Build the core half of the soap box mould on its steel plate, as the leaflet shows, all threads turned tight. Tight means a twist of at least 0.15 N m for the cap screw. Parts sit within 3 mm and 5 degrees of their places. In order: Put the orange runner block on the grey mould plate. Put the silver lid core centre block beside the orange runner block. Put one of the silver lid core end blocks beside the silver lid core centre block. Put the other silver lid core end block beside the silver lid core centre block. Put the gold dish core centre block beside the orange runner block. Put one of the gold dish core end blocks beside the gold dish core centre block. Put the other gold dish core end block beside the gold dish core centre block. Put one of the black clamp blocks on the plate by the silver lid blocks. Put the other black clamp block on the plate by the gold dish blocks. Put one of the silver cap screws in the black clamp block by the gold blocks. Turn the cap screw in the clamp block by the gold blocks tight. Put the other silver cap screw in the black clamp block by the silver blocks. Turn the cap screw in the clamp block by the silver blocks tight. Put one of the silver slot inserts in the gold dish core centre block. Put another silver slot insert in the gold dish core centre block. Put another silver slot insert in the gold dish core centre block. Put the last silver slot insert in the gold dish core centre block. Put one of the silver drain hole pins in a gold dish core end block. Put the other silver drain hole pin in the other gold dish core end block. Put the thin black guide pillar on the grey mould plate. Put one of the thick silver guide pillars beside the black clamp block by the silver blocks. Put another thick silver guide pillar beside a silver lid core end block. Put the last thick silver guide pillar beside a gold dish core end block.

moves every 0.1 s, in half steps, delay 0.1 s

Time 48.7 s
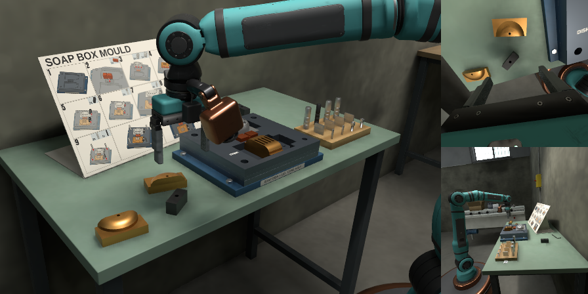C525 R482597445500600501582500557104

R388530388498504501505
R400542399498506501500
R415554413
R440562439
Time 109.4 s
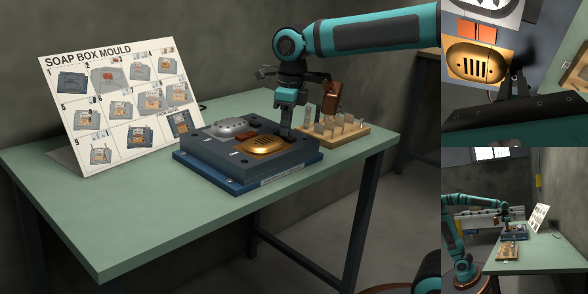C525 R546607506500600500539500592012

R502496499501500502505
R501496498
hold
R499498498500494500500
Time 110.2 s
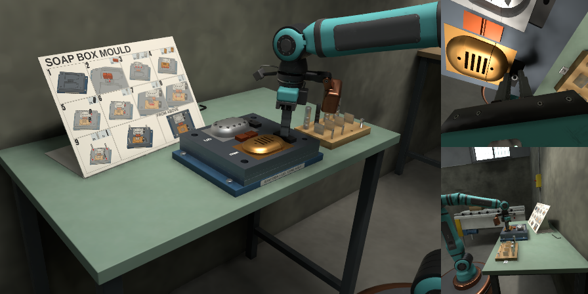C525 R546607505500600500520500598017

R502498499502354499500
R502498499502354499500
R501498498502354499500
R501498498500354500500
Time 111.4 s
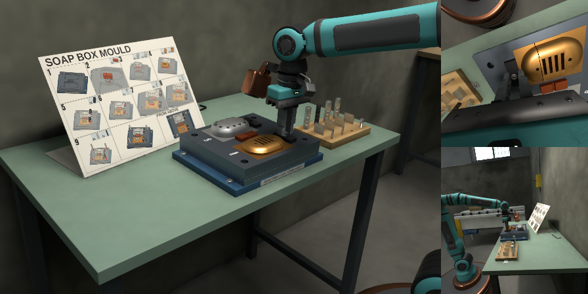C525 R546607506500600500424500435017

R502498499500354500500
R502498499500354500500
R499498498500354500500
R499498498500354500500
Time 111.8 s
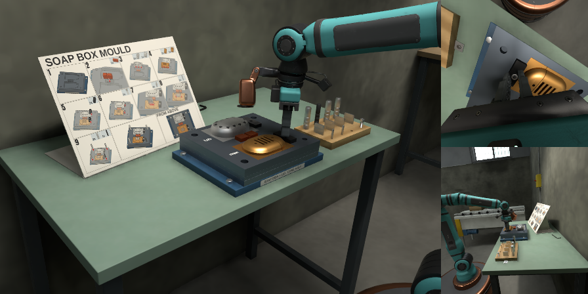C525 R546607506500600500498500400017

R500498500500354500500
R502498499500354500500
R502498499500354500500
R502498499499354498500
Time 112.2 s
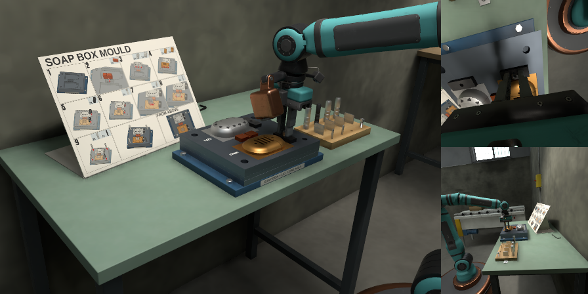C525 R546607506499600500572501431017

R502498499499354498500
R502498499501354498500
R501498498500354500500
R501496498500360500500
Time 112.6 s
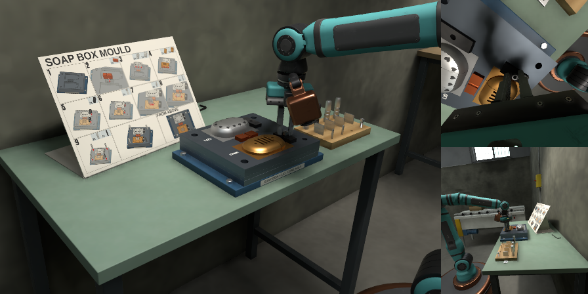C525 R546607506500600500600500507017

R501498498500400500500
R502498499502444499500
hold
R502498499500496500483
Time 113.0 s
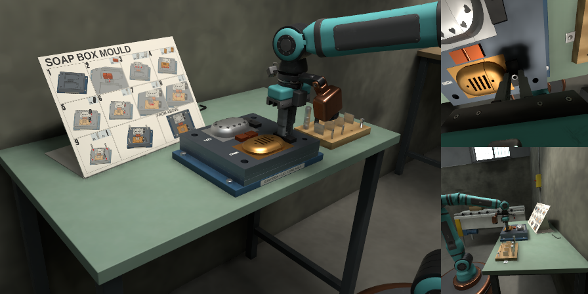C525 R546607505500600500576500565017

R500498500500500500500
hold
hold
R499498498500508500500
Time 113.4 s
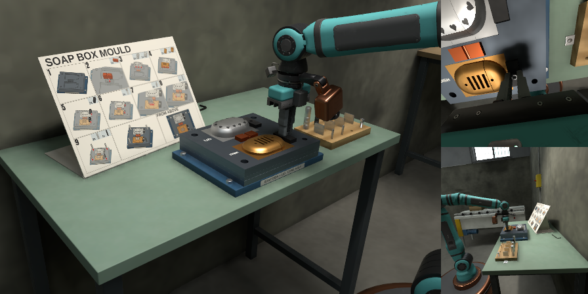C525 R546607506500600500574500567012

R499498498500546500500
R499498498500592500500
R499498498501626502500
R499498498501642502500
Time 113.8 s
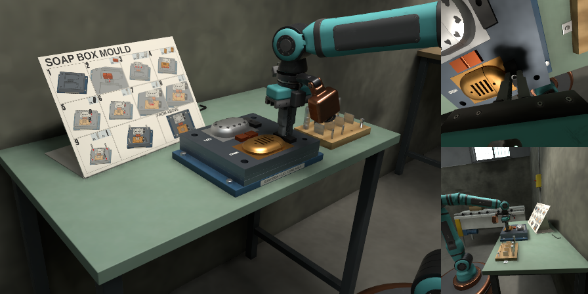C525 R546607506500600500591500542012

R499498498501646502500
R499498498499648502500
R499498498499648502500
R499498498501648502500
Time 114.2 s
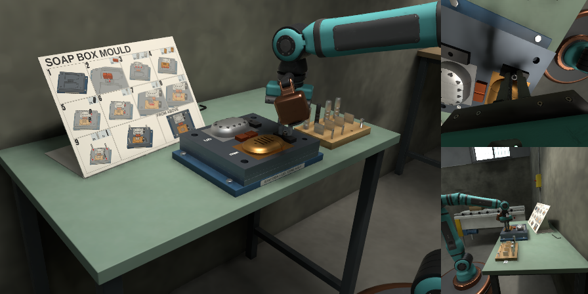C525 R546607506501600500593500462012

R499496498501648502500
R499496498501648502500
R499496498501648502500
R499496498501648502500
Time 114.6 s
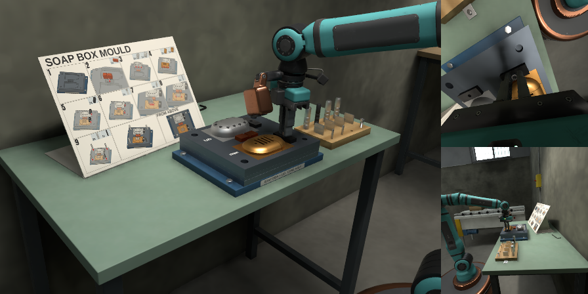C525 R546607505501600500534500406012

R499496498501648502500
R499496498501648502500
R500496500501648502500
R500496500502648501500
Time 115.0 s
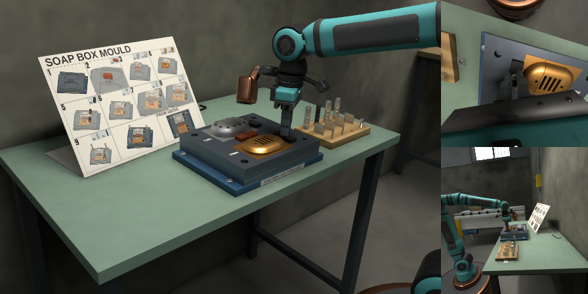C525 R546607505500600499453500412012

R500496500502648501500
R500496500502648501500
R500496500500648500500
R500496500500648500500
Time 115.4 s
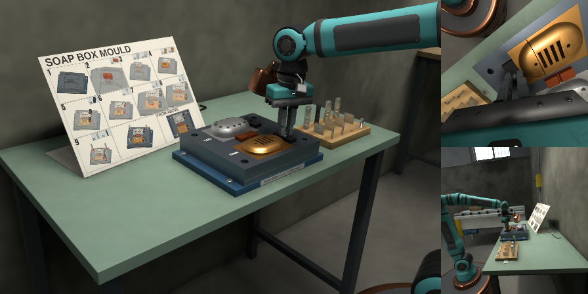C525 R546607505500600500403500475012

R500496500500648500500
R500496500500648500500
R500496500500648500500
R500496500500648500500
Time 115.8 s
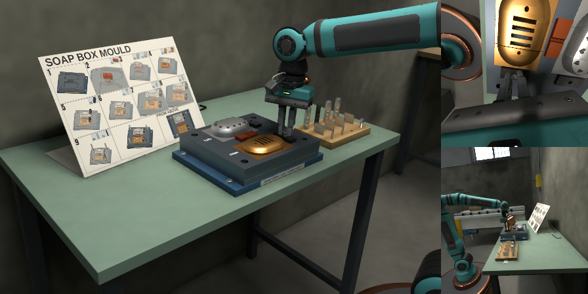C525 R546607505500600500417500555012

R500496500500648500500
R500496500500648500500
R500496500500648500500
R500496500500640500500
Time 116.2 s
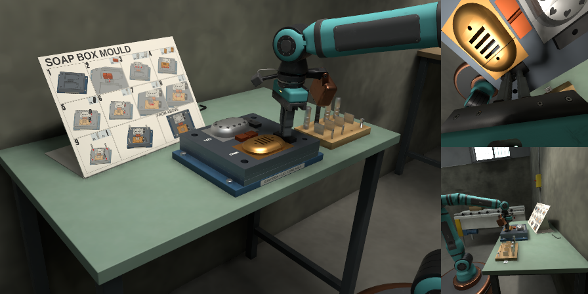C525 R546607505500600500485500599012

R500496500500602500500
hold
hold
hold
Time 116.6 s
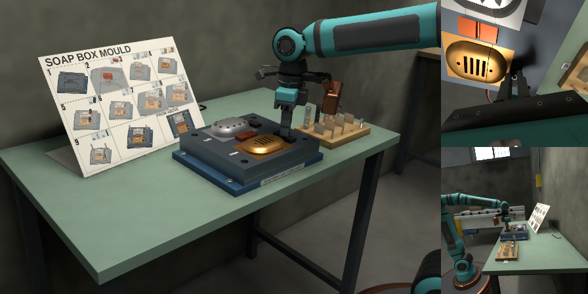C525 R546607505500600500538500593012

hold
hold
R500496500501502502510
R500496500501502502505
hold
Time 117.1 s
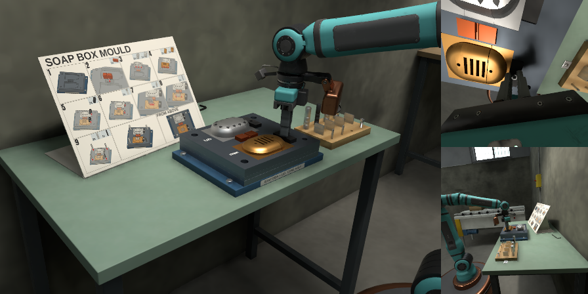C525 R546607506500600500539500592020

R501496498500500500500
R501498498500476500500
R501498498500430500500
R502498499500390500500
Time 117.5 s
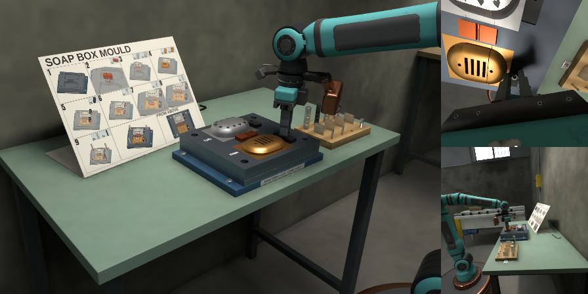C525 R546607506500600500537500593017

R502498499500364500500
R502498499502356499500
R502498499502354499500
R501498498502354499500
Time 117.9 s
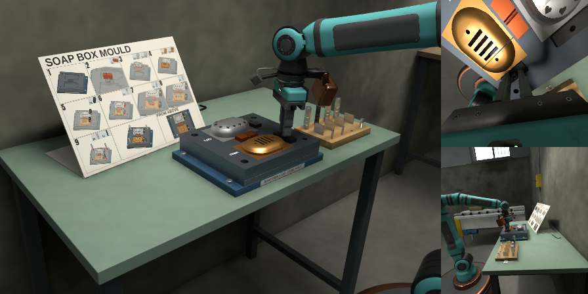C525 R546607506500600500470500595017

R501498498500354500500
R501498498500354500500
R502498499500354500500
R502498499501354502500
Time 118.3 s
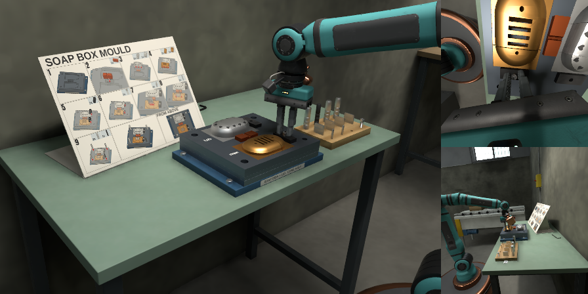C525 R546607505500600500409500542017

R502498499501354502500
R502498499501354502500
R502498499500354500500
R502498499500354500500
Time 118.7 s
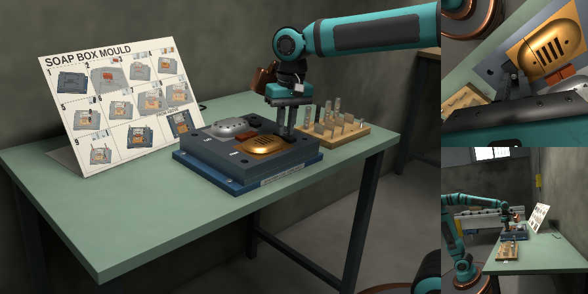C525 R546607505500600500408500461017

R502498499500354500500
R502498499500354500500
R501498498500354500500
R501498498500354500500
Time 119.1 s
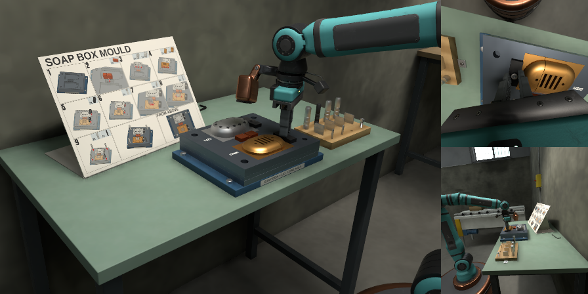C525 R546607506500600500467500406017

R502498499500354500500
R502498499500354500500
R502498499500354500500
R500498500500354500500
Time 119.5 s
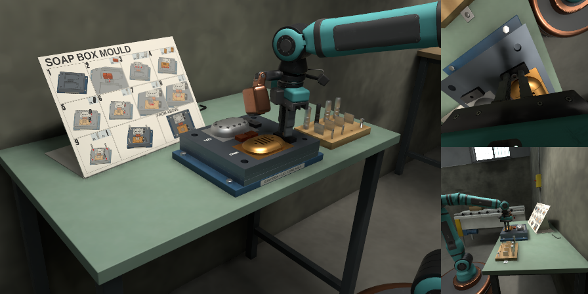C525 R546607505500600500548500412017

R500498500500354500500
R500498500500354500500
R502498499500354500500
R501498498500354500500
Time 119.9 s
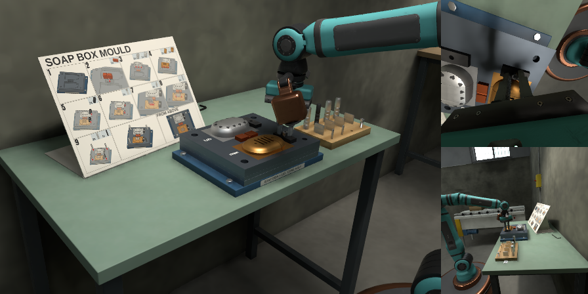C525 R546607506500600500597500477017

R501498498502354499500
R502498499502378499500
R502498499502422499500
hold
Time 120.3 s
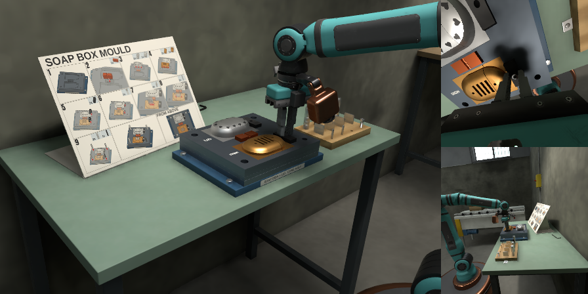C525 R546607505499600500584501554017

hold
R501496498499498498483
hold
hold
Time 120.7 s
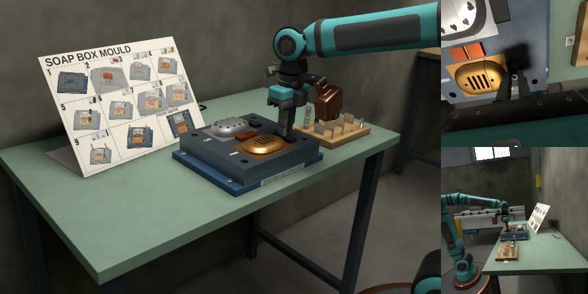C525 R546607506500600500574500567012

hold
R501496498501526502500
R501496498501570502500
R501496498501612502500
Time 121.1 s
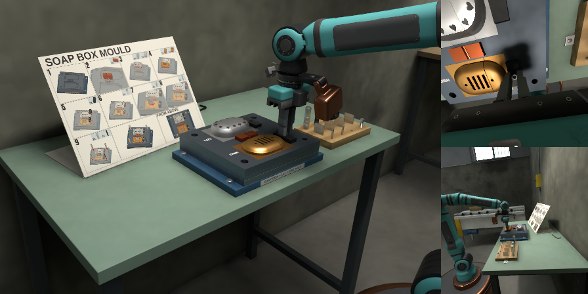C525 R546607506500600500576500565012

R499496498498636501500
R499496498498644501500
R499496498498646501500
R499496498501648502500
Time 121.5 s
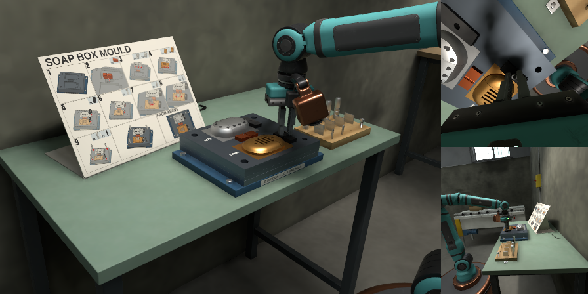C525 R546607506500600500600500503012

R499496498501648502500
R499496498501648502500
R499496498501648502500
R499496498501648502500
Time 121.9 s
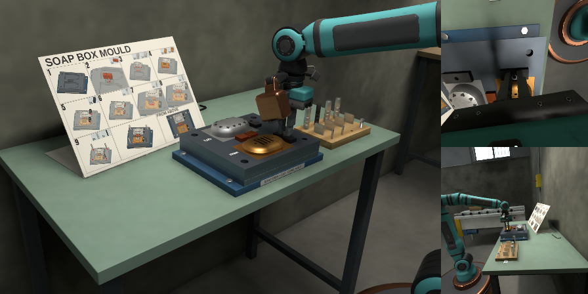C525 R546607506501600500569499428012

R499496498501648504500
R499496498501648504500
R499496498501648502500
R499496498501648502500
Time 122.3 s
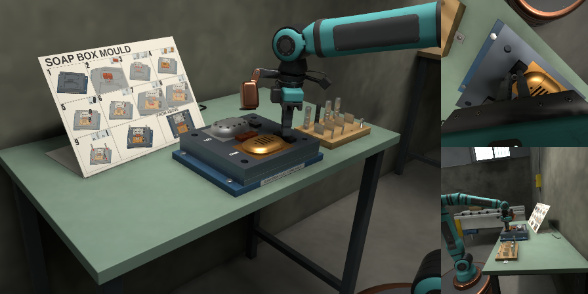C525 R546607505500600500493500400012

R500496500500648500500
R500496500500646500500
R500496500500646500500
R500496500502648499500
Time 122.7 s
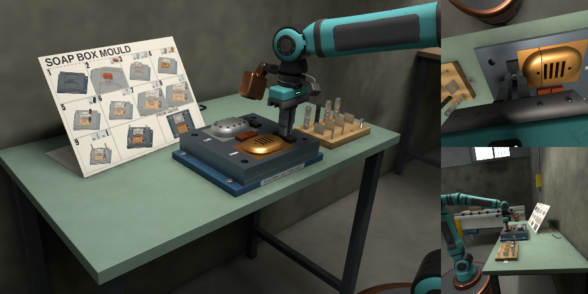C525 R546607505500600499421500438012

R500496500502648499500
R500496500502648499500
R500496500500648500500
R500496500500648500500
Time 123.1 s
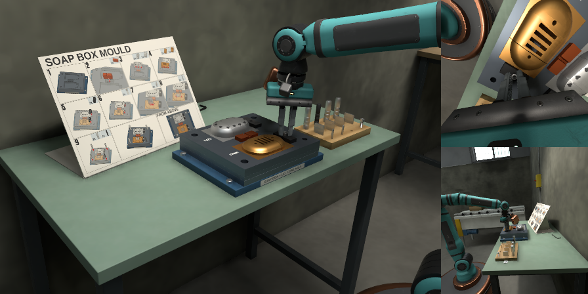C525 R546607505500600500401500517012

R500496500500648500500
R500496500500648500500
R500496500500648500500
R500496500500648500500
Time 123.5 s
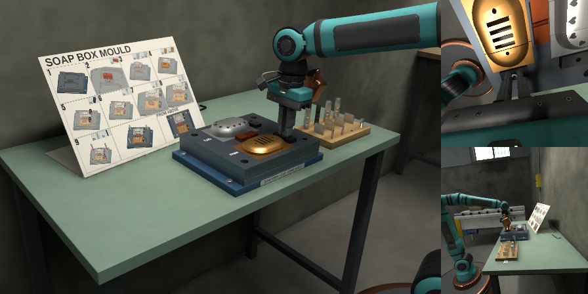C525 R546607505500600500446500584012

R500496500500648500500
R500494500500622500500
R500494500500578500500
hold
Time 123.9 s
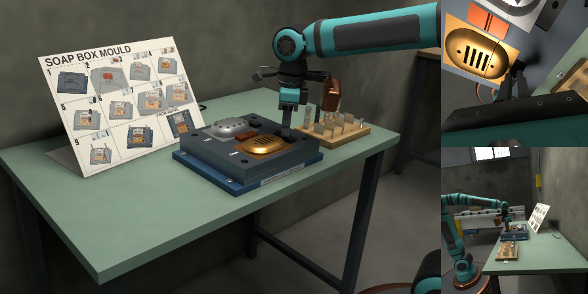C525 R546608505500600500524500597012

hold
hold
hold
R500494500501500502510
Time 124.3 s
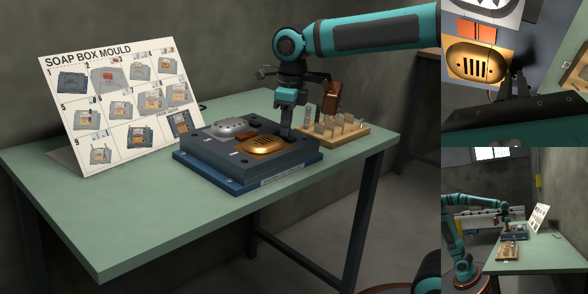C525 R546608505500600500539500592012

R500494500501500502505
hold
R501498498
R501500498500494500500
